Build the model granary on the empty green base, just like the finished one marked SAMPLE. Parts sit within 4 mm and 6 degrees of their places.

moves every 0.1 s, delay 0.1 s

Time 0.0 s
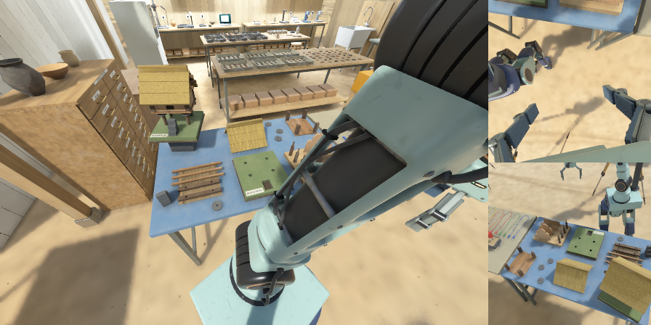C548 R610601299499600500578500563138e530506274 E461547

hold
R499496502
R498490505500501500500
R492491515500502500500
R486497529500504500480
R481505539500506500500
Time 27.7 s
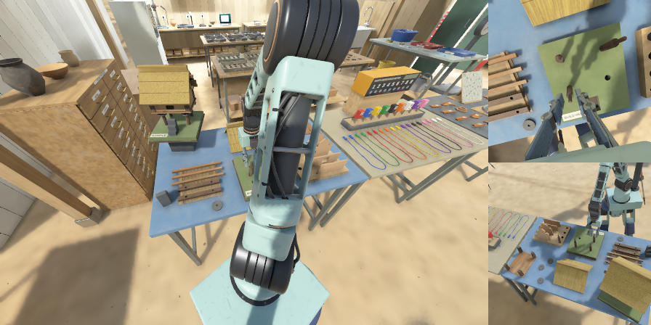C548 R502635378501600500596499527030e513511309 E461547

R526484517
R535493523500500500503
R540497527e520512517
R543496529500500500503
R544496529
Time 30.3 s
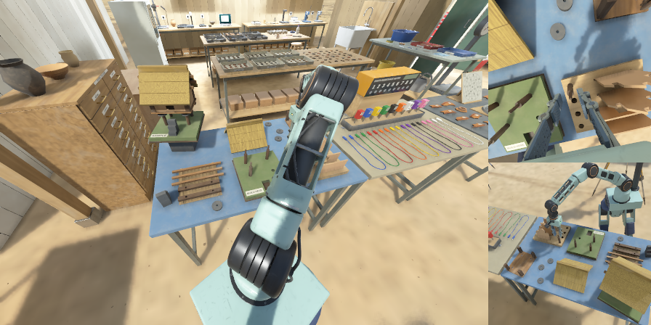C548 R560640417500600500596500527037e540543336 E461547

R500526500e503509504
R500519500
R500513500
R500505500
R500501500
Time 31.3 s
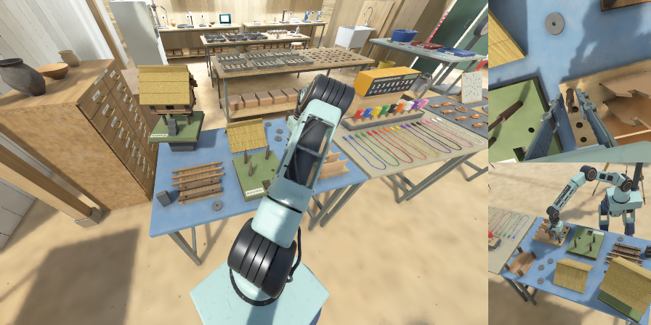C548 R560651417500600500596500527025e541546338 E461547

hold
hold
hold
hold
R500493500
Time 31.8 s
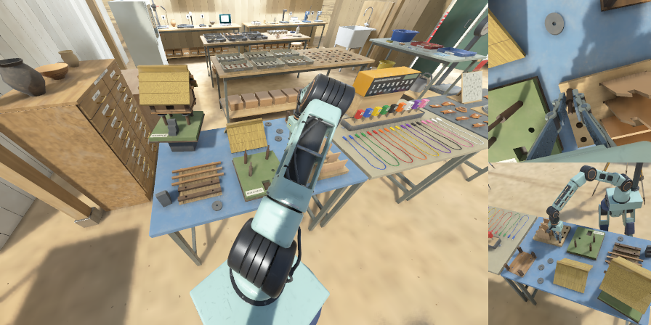C548 R560651417500600500596500527016e541546338 E461547

R500485500
R499479499
R496478495
R486479485
R476483475
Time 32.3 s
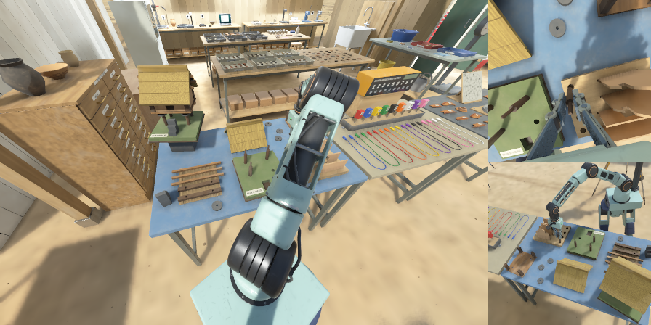C548 R557641414500600501596500527016e539538333 E461547

R469487468499500500500
R466492464
R464496463
R464499463
R469504467
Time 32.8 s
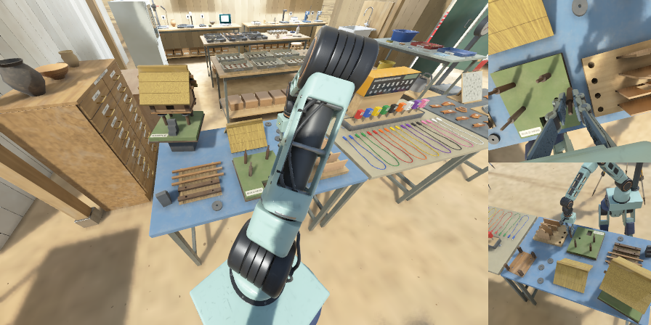C548 R539637395501600501596499527016e529521320 E461547

R474510472e492488486
R485513484
R495514494
R498512499
R500507500
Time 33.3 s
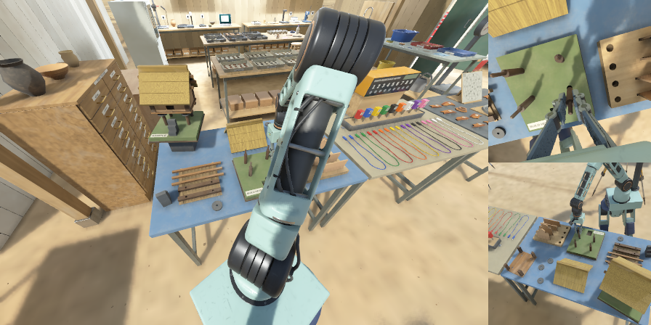C548 R532643386500600500596500527016e527519317 E461547

R500503500
hold
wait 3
R501501500
R500502500501500500500
R500503500
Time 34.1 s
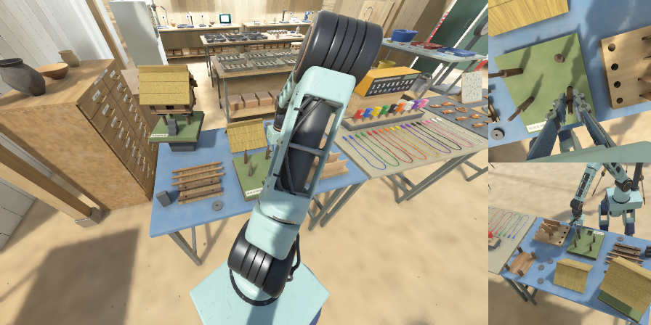C548 R532644386500600500596500527016e527519318 E461547

R500503500
R500505500
R500507500
R500510500
R500512500
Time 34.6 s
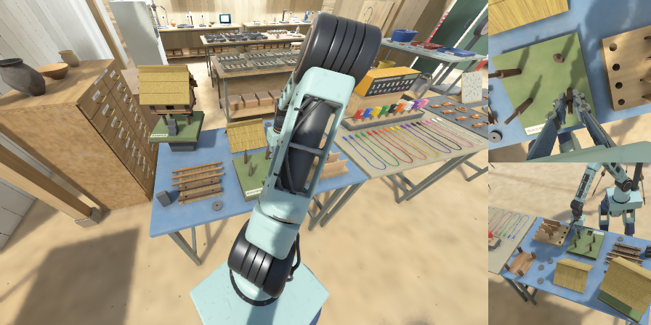C548 R532647386500600501596500527016e528520319 E461547

R500510500
R500506500
R500503500
hold
hold
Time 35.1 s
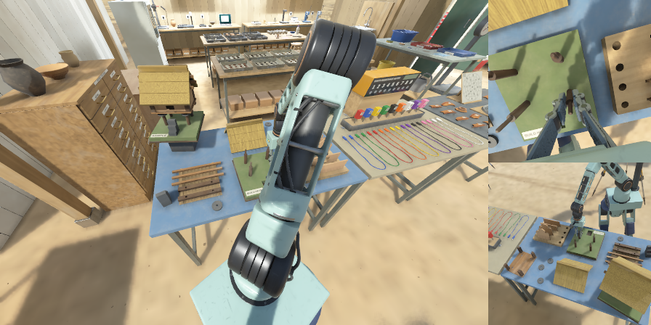C548 R532650386500600501596500527016e528521321 E461547

R500502500500500500513
hold
hold
hold
hold
